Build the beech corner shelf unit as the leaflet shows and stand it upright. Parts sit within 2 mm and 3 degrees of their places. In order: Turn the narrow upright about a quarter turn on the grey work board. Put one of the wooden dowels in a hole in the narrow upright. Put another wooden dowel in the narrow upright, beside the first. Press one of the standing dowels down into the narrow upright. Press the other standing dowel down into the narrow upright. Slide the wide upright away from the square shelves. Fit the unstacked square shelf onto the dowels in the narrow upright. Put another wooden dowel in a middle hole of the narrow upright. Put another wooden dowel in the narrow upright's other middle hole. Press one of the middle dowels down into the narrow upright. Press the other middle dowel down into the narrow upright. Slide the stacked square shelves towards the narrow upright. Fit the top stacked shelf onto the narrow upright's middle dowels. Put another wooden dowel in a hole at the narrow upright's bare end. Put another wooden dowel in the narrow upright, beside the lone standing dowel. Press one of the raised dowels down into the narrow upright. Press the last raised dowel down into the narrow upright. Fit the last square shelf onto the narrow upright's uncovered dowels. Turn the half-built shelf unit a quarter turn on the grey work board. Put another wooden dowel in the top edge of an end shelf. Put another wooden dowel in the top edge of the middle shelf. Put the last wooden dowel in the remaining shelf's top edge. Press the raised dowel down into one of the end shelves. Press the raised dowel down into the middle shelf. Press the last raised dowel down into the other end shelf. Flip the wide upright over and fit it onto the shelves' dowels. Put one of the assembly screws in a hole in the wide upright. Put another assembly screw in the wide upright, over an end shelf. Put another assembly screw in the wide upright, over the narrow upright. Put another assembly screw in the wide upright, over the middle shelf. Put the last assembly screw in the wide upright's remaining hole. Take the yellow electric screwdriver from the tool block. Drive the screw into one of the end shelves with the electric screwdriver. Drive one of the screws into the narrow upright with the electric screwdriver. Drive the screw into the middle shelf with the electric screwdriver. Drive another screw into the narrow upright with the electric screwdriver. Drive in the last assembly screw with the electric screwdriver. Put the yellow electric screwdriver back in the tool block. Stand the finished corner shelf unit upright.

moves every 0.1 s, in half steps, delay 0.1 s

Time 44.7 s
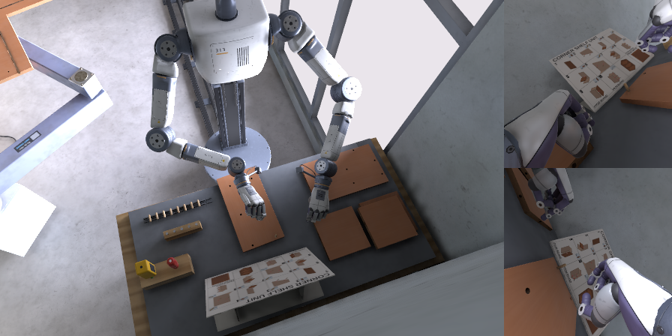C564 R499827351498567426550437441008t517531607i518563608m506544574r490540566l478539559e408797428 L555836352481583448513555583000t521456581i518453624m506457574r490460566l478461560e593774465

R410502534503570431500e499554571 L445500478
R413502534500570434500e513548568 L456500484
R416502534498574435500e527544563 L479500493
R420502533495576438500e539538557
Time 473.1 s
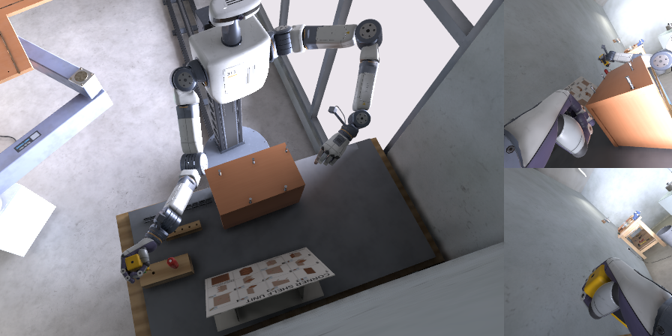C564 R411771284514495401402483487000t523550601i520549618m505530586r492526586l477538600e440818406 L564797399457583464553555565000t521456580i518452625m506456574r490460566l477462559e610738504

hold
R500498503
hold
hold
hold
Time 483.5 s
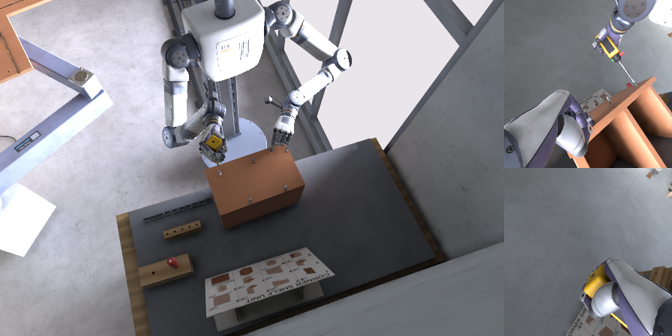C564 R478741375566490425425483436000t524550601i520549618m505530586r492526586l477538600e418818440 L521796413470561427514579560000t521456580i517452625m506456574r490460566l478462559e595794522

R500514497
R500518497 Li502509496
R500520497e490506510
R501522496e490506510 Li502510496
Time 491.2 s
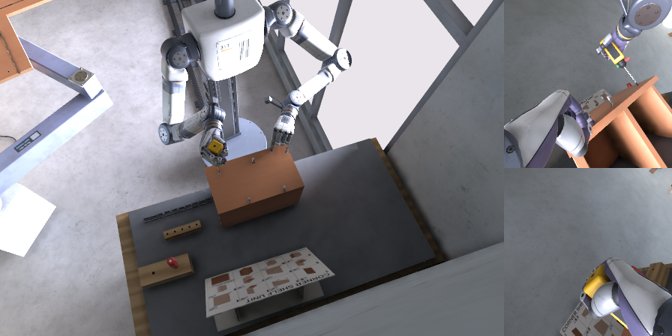C564 R478749376568492427427483434000t524550601i520549618m506530586r492526586l477538600e413820445 L521796413470561427514579560000t521456580i517453624m506456574r490460566l478462559e595794522

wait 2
R500514494499504499500
R503510497500498500500 Li502513495
R503504497500496500500
R503500500500494500500e486496497 Li502511495
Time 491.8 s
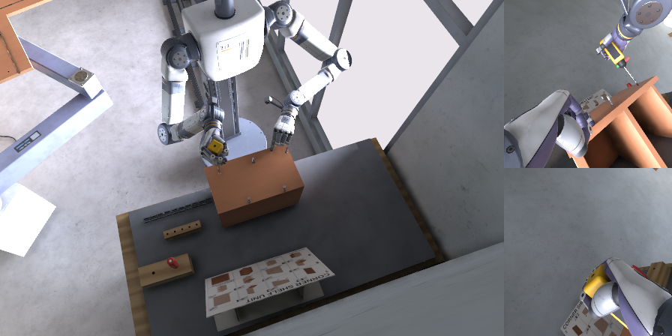C564 R479749376570494429429483431000t524550601i520549618m506530586r492526586l477538600e412820444 L521796413470561427514579560000t521456580i520453624m506456574r490460566l478462559e595794522

R501494501e490498496 Li500512495
R499490501e500498494
R499482501e506496489 Li499511495
R500474500e510490482
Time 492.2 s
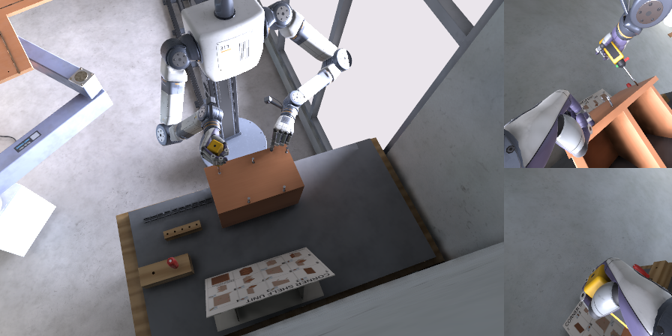C564 R479747376572493431430483430000t524550601i520549618m505530586r492526586l477538600e411819443 L520796413470561427514579560000t521456580i517453624m506456574r490460566l477462559e596794522

R500454497500508500500e530482465
R502440487499514499500e554474453
R535448455499514499500e573468446
R571472420500508500500e580466450
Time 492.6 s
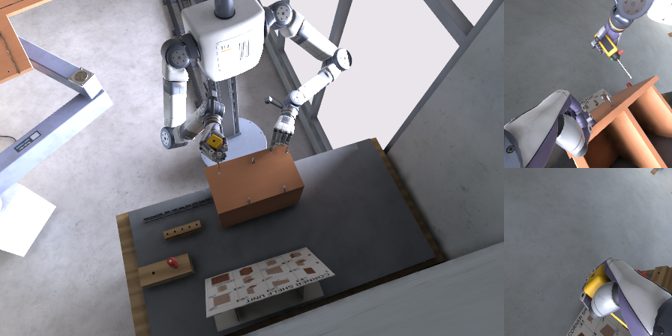C564 R481737373566491426426483435000t524550601i520549618m505530586r492526586l477538600e421814435 L521796413470561427514579560000t521456580i519453624m506456574r490460566l478462559e596794522

R591488401e580464459 Li500510495
R594498398e573464466
R586506408e564466474
R576512421e555470480 Li501509496
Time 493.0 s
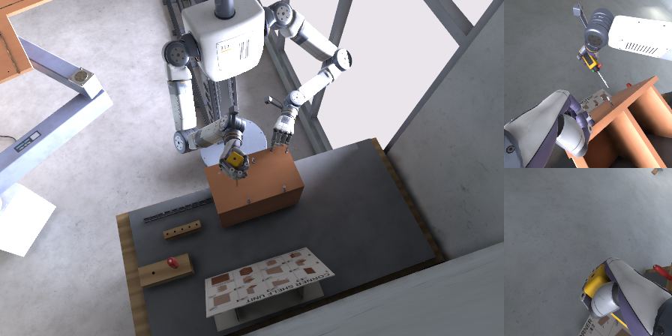C564 R500736353565491425425483437000t524550601i520549618m505530586r492526586l477538600e437806427 L520796413470561427514579560000t521456580i517453624m506456574r490460566l478462559e595794522

R546510453e531482489 Li501508497
R519506482e511492495
hold
Li502511496
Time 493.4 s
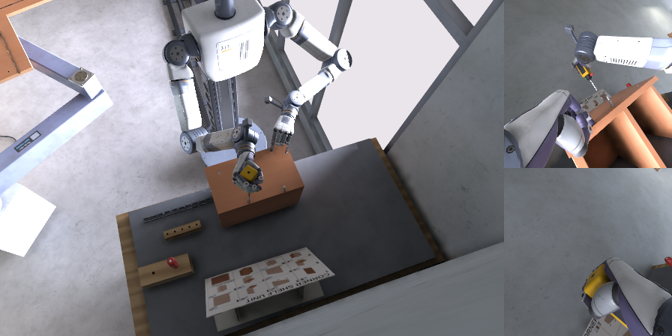C564 R506737347565491425425483437000t524550601i520549618m505530586r492526586l477538600e441804426 L520796413470561427514579560000t521456580i517452625m506456574r490460566l477462559e596794523

Li502512495
hold
R501504499
R501508501
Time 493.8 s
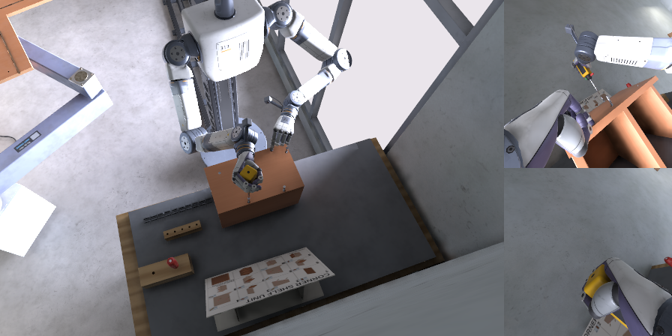C564 R506737347565491425425483437000t524550601i520549618m505530586r492526586l477538600e441804426 L520796413470561427514579560000t521456580i517453624m506456574r490460566l478462559e596794522

R501510501
R501510501 Li502510496
R500508500
R501508499 Li501510496
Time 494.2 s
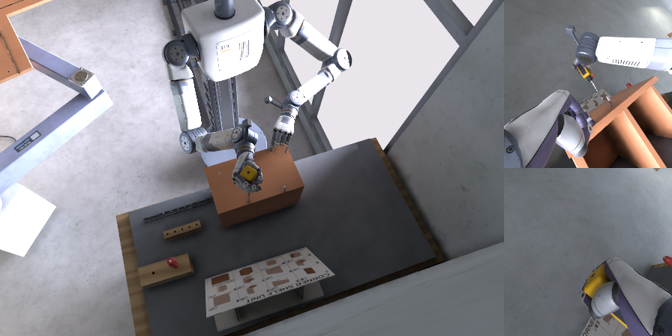C564 R506739347565491425425483437000t524550601i520549618m505530586r492526586l477538600e441805427 L520796413470561427514579560000t521456580i518453624m506456574r490460566l477462559e596794522

R500508497 Li501510496
R501510499
R501510499
R503512497
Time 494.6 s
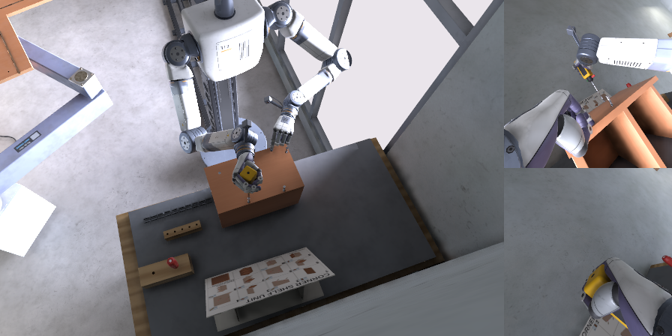C564 R506740348565490425425482437000t524550601i520549618m505530586r492526586l477538600e441806428 L520796413470561427514579560000t521456580i517453624m506456574r490460566l477462559e596794522

R501514496
R500514494503500500500 Li501509496
hold
hold
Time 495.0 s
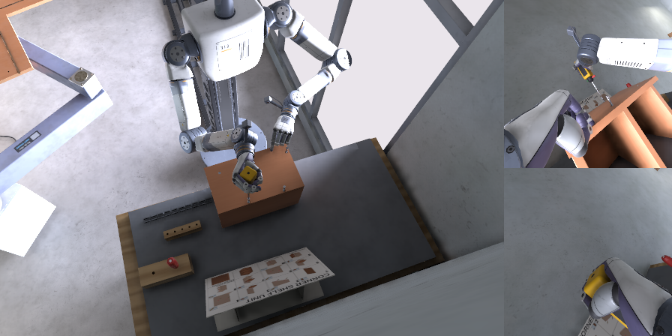C564 R506741348566491425425483436000t524550601i520549618m505530586r492526586l477538600e440806428 L520796413470561427514579560000t521456580i517453624m506456574r490460566l477462559e595794522

Li501510496
hold
Li501509496
Li501508497
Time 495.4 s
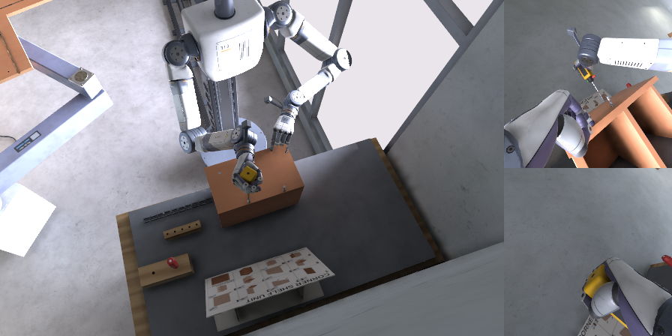C564 R506741348566491425425482436000t524550601i520549618m505530586r492526586l477538600e440806428 L520796413470561427514579560000t521456580i517453624m506456574r490460566l478462559e596794522

Li500507497
R503510497 Li501508497
R503514497 Li500507497
R501518496 Li500507497
R501522496
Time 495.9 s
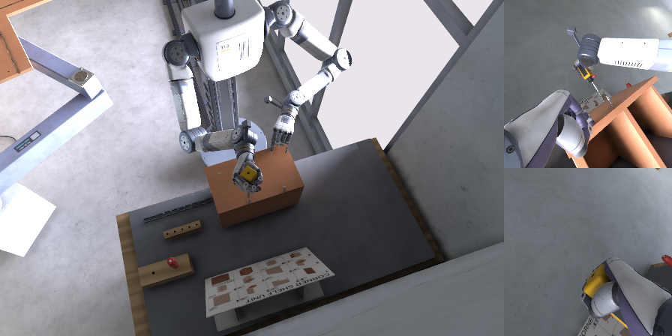C564 R506741348566491425425482436000t524550601i520549618m505530586r492526586l477538600e440806428 L520796413470561427514579560000t521456580i517453624m506456574r490460566l477462559e595794522

R502524493 Li500506498
R502528493
R502528493
R502530493 Li500508497
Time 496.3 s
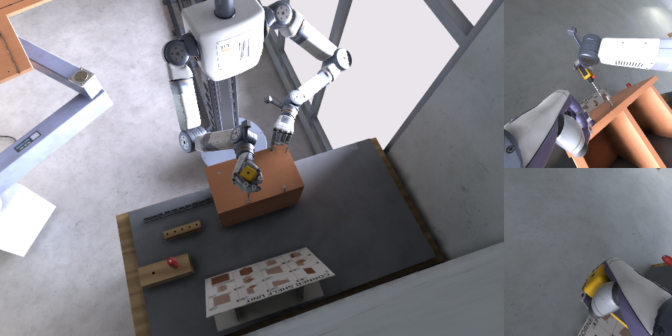C564 R506741348566491426426482436000t524550601i520549618m506530586r492526586l477538600e440807428 L520796413470561427514579560000t521456580i517451625m506456574r490460566l477462559e595795522

hold
hold
R502528490
R500528492
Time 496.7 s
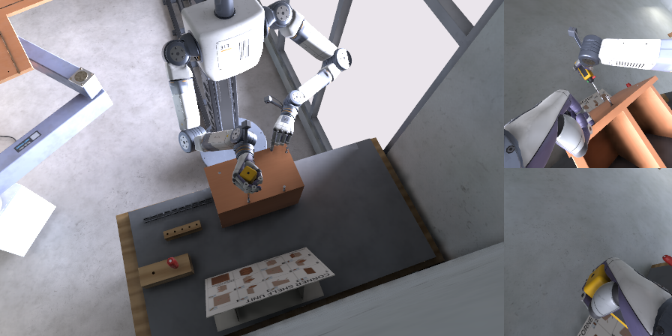C564 R506742348567491426426481436000t524550601i520549618m506530586r492526586l477538600e439807428 L520796413470561427514579560000t521456580i517451625m506456574r490460566l477462559e595795523

hold
R500528492 Li501509496
hold
hold
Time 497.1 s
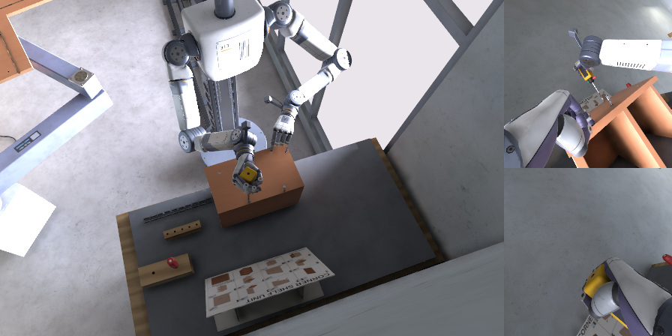C564 R506742348567491426426482435000t524550601i520549618m506530586r492526586l477538600e439807429 L520796413470561427514579560000t521456580i517451625m506456574r490460566l478462559e595795522

hold
R500526494
Li502511495
hold
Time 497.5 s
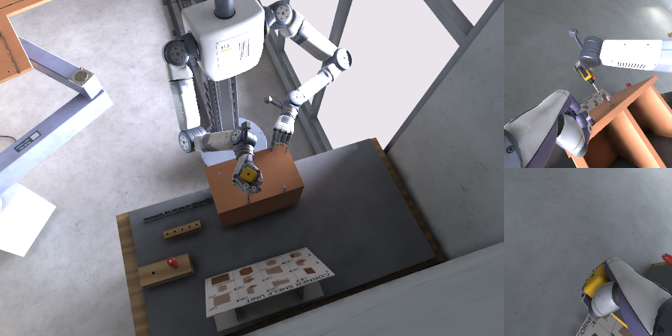C564 R506743348567491426426482435000t524550601i520549618m506530586r492526586l477538600e439808429 L520796413470561427514579560000t521456580i517451625m506456574r490460566l478462559e595795522

R500524492e499504504
Li501510496
hold
R500522494 Li501510496
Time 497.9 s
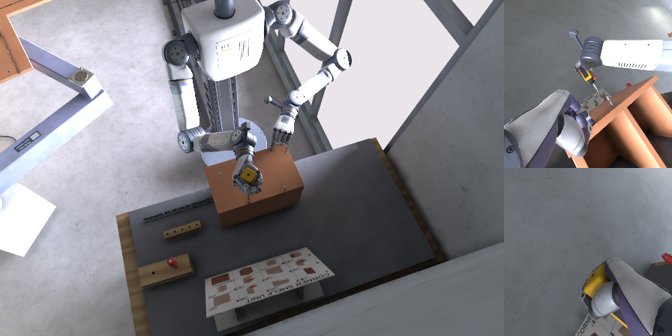C564 R506744348567491426426482435000t524550601i520549618m506530586r492526586l477538600e438808429 L520796413470561427514579560000t521456580i517452624m506456574r490460566l477462559e595795522

R500522494 Li502512495
Li502511496
R499522493
hold
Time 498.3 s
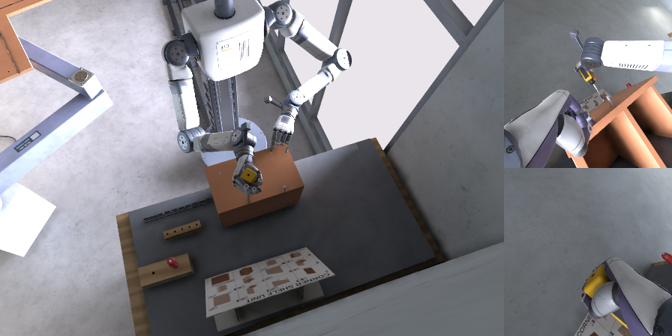C564 R506744348567491427426482435000t524550601i520549618m506530586r492526586l477538600e438808429 L520796413470561427514579560000t521456580i517452624m506456574r490460566l478462559e595794522

Li501510496
R499520493
R500520494
hold
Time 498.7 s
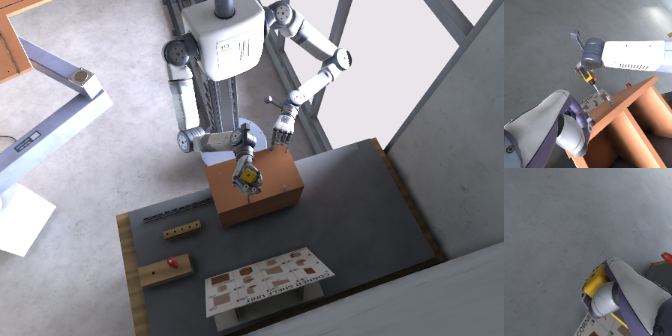C564 R506745348567491427427482435000t524550601i520549618m506530586r492526586l477538600e438808429 L520796413470561427514579560000t521456580i517453624m506456574r490460566l478462559e595794522

R500520494 Li501509496
hold
R499518493 Li501508497
R499518493 Li501509496
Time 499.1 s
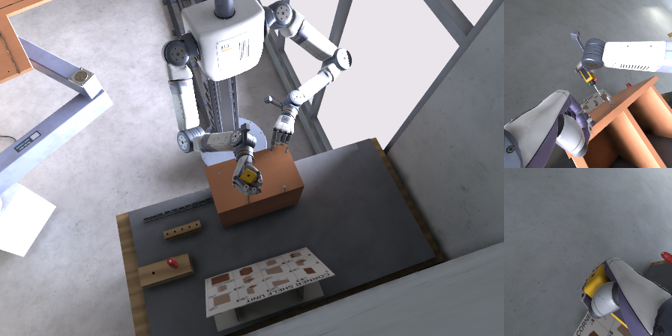C564 R506745348568491427427482434000t524550601i520549618m506530586r492526586l477538600e437808429 L520796413470561427514579560000t521456580i517453624m506456574r490460566l478462559e595794522

R499518493
Li501508497
R500518494 Li501510496
Li501509496
